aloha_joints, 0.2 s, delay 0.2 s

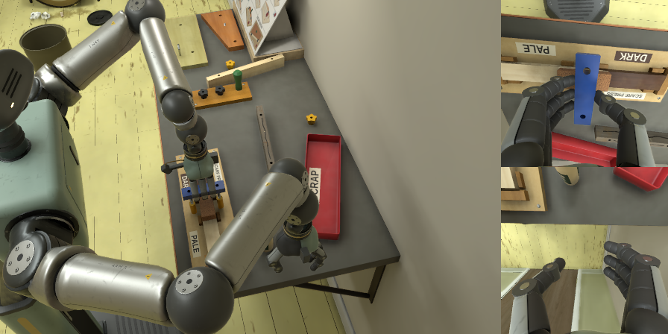R joints 115 42 -112 94 -83 18 140, 562 -270 161, 0 2 -100, 100 -1 0, 60, tips 0 -39 145, 23 38 147, 0 38 147, -23 38 147. L joints 114 20 -109 120 -70 15 93, 418 52 116, 0 0 -100, 10 99 0, 24, tips 0 21 144, 23 -20 146, 0 -20 146, -23 -20 146. Torso joints 727. Base. Camera 340 -758 1132, 17 63 -76, 95 -31 -5
[1.994, 0.343, -1.894, 2.094, -1.225, 0.256, 1.628, 0.19, 0.000, 0.021, 0.144, 0.023, -0.020, 0.146, 0.000, -0.020, 0.146, -0.023, -0.020, 0.146, 2.002, 0.730, -1.948, 1.637, -1.454, 0.322, 2.445, 0.47, 0.000, -0.039, 0.145, 0.023, 0.038, 0.147, 0.000, 0.038, 0.147, -0.023, 0.038, 0.147, 0.727, 0.000, 0.000, 0.000]

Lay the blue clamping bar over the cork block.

[1.985, 0.344, -1.898, 2.092, -1.220, 0.247, 1.625, 0.07, 0.000, -0.004, 0.133, 0.023, -0.006, 0.141, 0.000, -0.005, 0.141, -0.023, -0.006, 0.141, 2.002, 0.730, -1.948, 1.636, -1.454, 0.322, 2.446, 0.48, 0.000, -0.040, 0.145, 0.023, 0.038, 0.147, 0.000, 0.038, 0.147, -0.023, 0.038, 0.147, 0.727, 0.000, 0.000, 0.000]
